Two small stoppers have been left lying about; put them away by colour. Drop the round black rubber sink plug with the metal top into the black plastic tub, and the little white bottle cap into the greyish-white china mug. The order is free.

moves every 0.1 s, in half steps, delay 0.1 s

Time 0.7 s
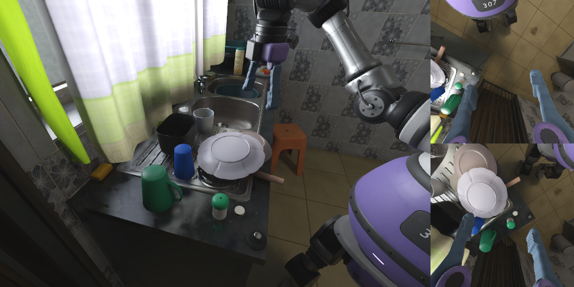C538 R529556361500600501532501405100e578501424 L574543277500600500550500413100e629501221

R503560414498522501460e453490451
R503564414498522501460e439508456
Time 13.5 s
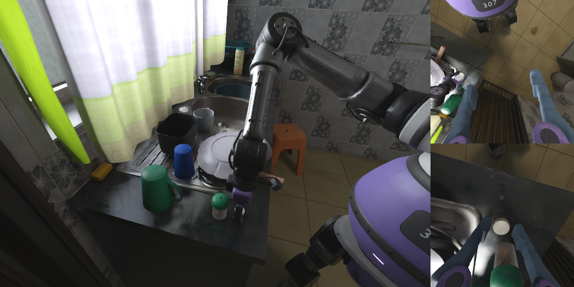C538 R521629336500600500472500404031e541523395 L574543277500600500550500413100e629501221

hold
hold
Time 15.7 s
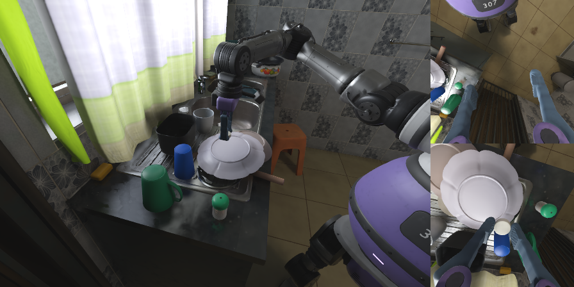C538 R508586380500600499472499404029e567536438 L574543277500600500550500413100e629501221

R470502604
R469502603
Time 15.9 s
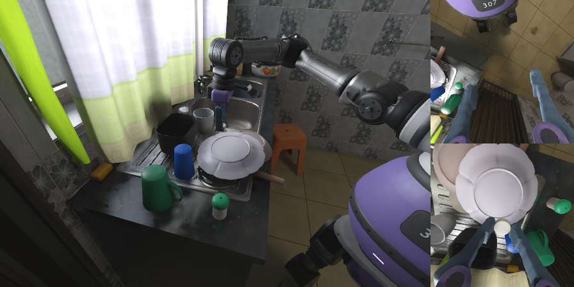C538 R505586392500600499472499404029e569546441 L574543277500600500550500413100e629501221

R469504603
R470506604e497572497
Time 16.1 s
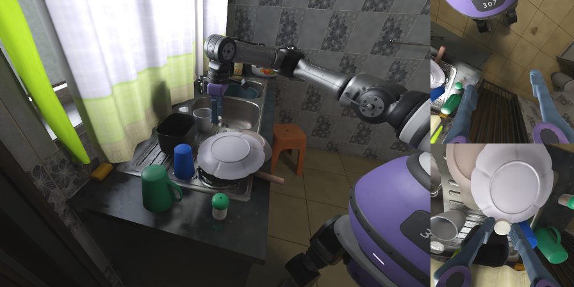C538 R502586403500600499472499404029e568557441 L574543277500600500550500413100e629501221

R472508604e499536498
R472508604e502516499
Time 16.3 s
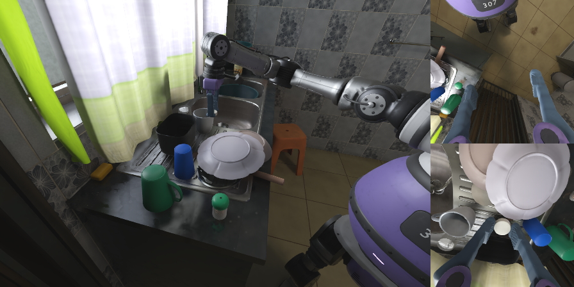C538 R498586414500600498472499404029e568561441 L574543277500600500550500413100e629501221

R469510603
R470516600
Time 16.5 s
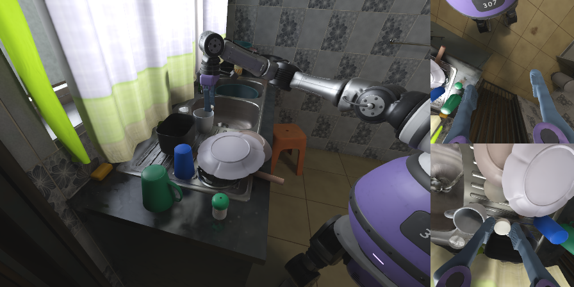C538 R495587425500600498472499404029e568561441 L574543277500600500550500413100e629501221

R474524588
R479528571
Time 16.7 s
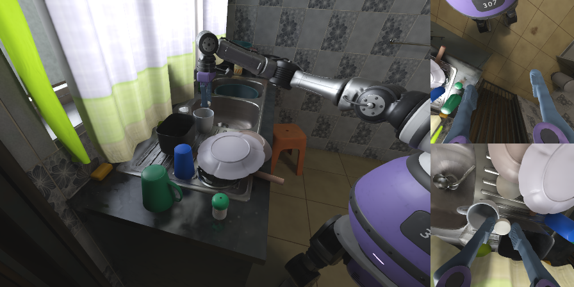C538 R492589435500600499472499404029e568558441 L574543277500600500550500413100e629501221

R485528546
R493522522
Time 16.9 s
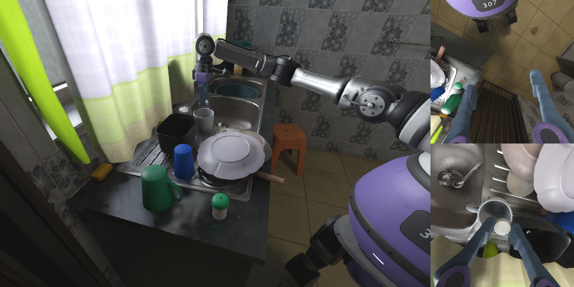C538 R491592442500600499472499404029e568556441 L574543277500600500550500413100e629501221

R497512510
hold
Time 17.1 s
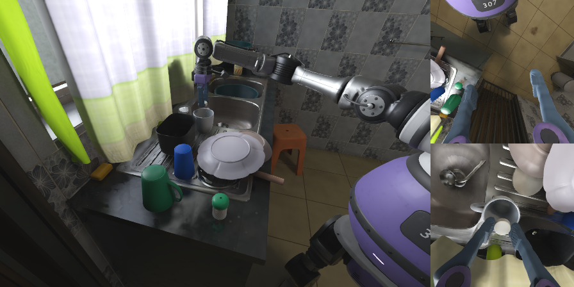C538 R490595444500600500472500404029e568557441 L574543277500600500550500413100e629501221

R500500500
hold
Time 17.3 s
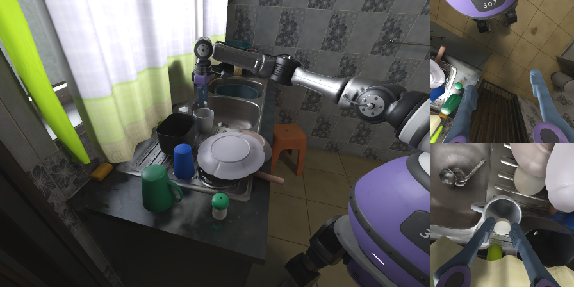C538 R490595444500600500472500404029e568557441 L574543277500600500550500413100e629501221

R500502500
R500512500
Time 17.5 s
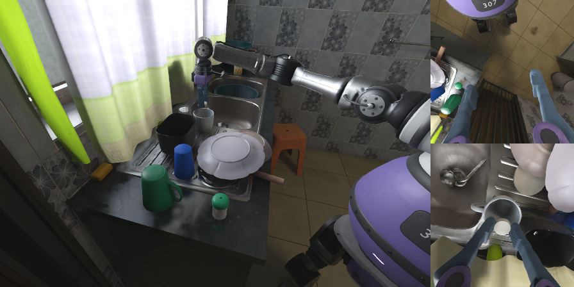C538 R490595444500600500472500404029e568557441 L574543277500600500550500413100e629501221

R500528500
R500548500
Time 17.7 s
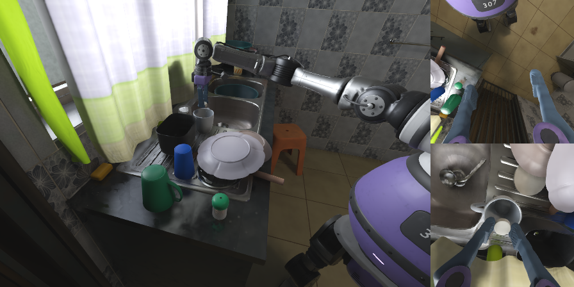C538 R490597444500600500472500404029e568560441 L574543277500600500550500413100e629501221

R500564500
R500562500
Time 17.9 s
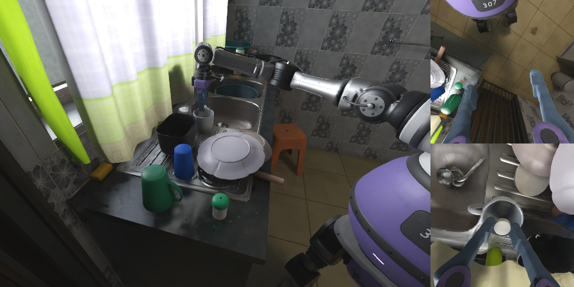C538 R490603444500600500472500404029e568566441 L574543277500600500550500413100e629501221

R500550500
R502532499e505508502
